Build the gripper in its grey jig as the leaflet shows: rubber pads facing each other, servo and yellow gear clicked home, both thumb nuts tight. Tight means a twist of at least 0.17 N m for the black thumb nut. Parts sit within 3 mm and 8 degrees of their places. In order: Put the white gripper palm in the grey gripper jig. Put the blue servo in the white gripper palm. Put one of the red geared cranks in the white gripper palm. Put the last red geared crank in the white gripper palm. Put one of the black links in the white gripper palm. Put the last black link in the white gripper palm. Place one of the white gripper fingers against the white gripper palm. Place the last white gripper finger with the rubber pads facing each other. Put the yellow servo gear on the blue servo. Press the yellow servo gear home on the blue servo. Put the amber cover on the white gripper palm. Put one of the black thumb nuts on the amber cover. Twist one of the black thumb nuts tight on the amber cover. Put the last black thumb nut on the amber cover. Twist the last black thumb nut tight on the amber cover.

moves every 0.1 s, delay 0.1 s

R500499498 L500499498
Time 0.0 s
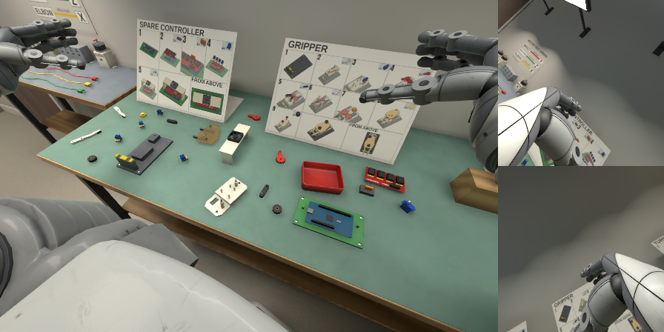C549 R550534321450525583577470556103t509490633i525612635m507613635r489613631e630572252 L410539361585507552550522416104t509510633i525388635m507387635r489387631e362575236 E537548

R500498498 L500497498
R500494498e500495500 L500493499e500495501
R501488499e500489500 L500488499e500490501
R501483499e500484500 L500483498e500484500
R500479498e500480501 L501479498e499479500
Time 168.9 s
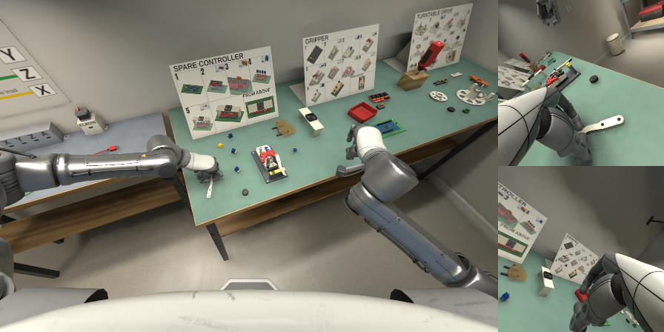C555 R576626353509587549515450585006t517535622i519567623m506547580r489543571e622624243 L462673349506600501402506479000t518460622i519438624m507453573r489456565e371587298 E500555

R496498499500499503500t499495500i499504500 L499495499t500495499m500500497r500499497
R490497498499498508500 L500487499
R480494497497497515500 L504476499495495500500t500495498m500499498r500499498
R470490496496495523500 L510468500487487499500
R462486495496493529500i500501500e492506506 L516465501480479497500
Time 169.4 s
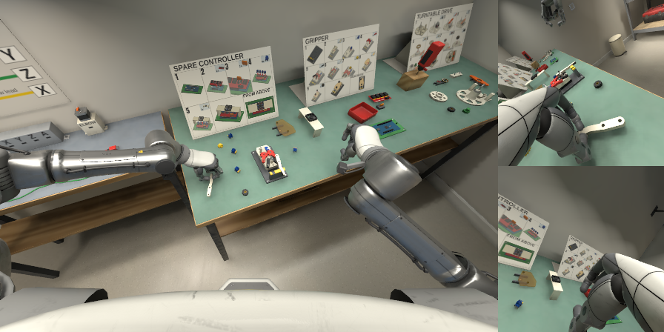C555 R568624352489588546521457588012t516530622i518571623m506547580r489543571e620626244 L464665349507600493405505470000t518460622i519439624m507452569r489454561e371583298 E500555

R456483495495491534500e491507506 L519466501475474495500
R452482495494491537500e487510506 L520467501472471493500
R450483495494491538500 L520466501472471490500
R449488495494490538500 L520467499473471487500
R449495495493490538500 L518469498474471486500e496501495
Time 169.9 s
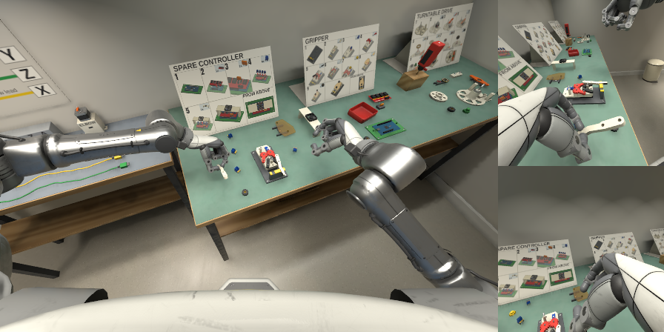C555 R540616349431565531526482595013t516530622i518572623m506547580r489543571e612632245 L476647348534584457431491428000t518460622i519439624m507452569r489454561e372581300 E500555

R450499495493491537500 L518471497475470484500e494505491
R451501495493492536500 L519473497477470481500
R456501495494492532500 L519477495479471479500
R462499496495493527500 L519479494481472478500
R471499497496495521500 L520481493483472477500
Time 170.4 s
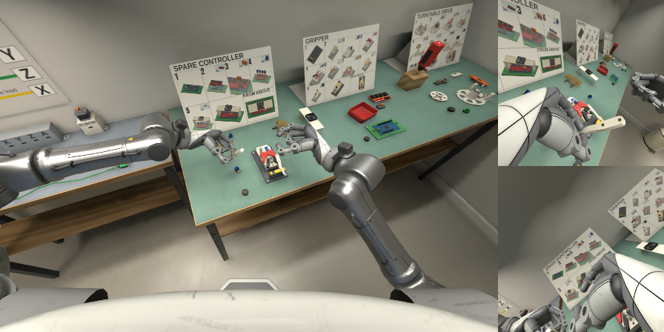C555 R517614347403520514516505599013t516530622i518572623m506547580r489543571e599640242 L486633347575550457466475410000t518460622i519439624m507452569r489454561e369586294 E500555

R480499498497497515500 L521480492485472476500
R489499498498498509500 L519481492488474477500
R496499498 L517483493491477480500
L513486495494482484500
L510490497496487488500
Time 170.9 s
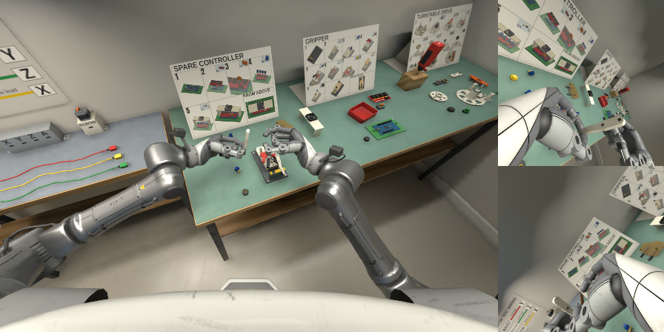C555 R509612347400502509509512599013t516530622i518572623m506547580r489543571e592643242 L497621346599507492496460409000t518460622i519439624m507452569r489454561e384627265 E500555

L506494498498492492500
L503498498499496496500
L501499499
hold
hold
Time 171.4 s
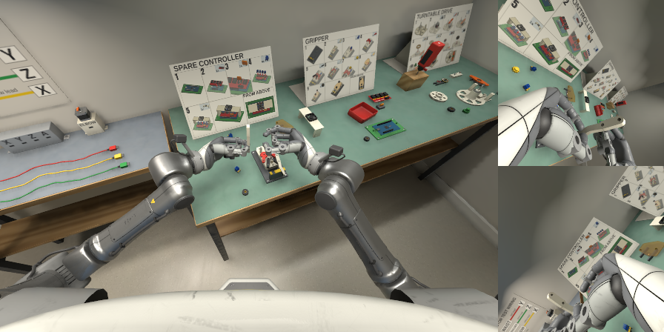C555 R509612347400502509509512599013t516530622i518572623m506547580r489543571e592643242 L498619346600500499500458409000t518460622i519439624m507452569r489454561e391634259 E500555

hold
R492499500
R484499501
R479500501
R479500501
R482499501
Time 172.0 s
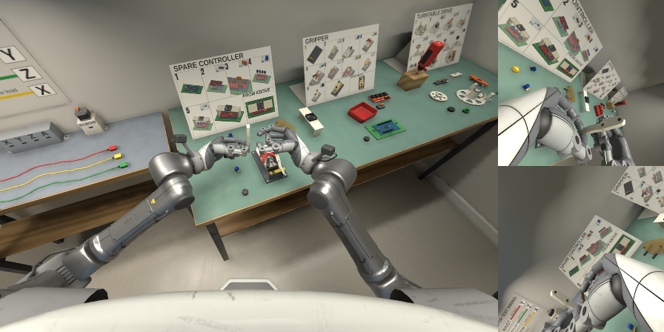C555 R504613347400502509509512599013t516530622i518572623m506547580r489543571e586645244 L498619346600500500500458409000t518460622i519439624m507452569r489454561e391634259 E500555

R486499500
hold
R498499499
hold
hold
Rt500501500i500499500
